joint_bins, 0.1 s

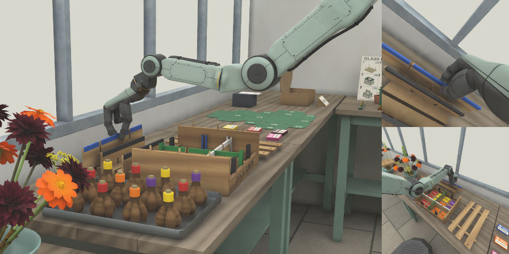R joints 33 42 55 0 -60 0, 732 -400 101, 0 0 -100, 84 -54 0, 1, tips 20 45 148, 31 65 150, 8 65 149, -13 49 74. Torso joints 690. Base. Camera 776 1284 467, -16 -97 -20, -99 16 1

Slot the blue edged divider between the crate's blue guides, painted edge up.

128 129 138 128 117 128 0 128 128 128 128 128 128 128 128 128 128 128 127 128 128 128 128
